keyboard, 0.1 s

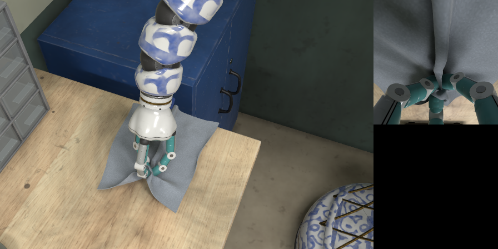R -79 738 441, -14 91 -40, 68 -21 -71, 2, tips 0 -3 147, 8 8 147, -11 7 140. Camera 760, 0 80 60, 100 0 0

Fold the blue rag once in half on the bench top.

> s2 z13
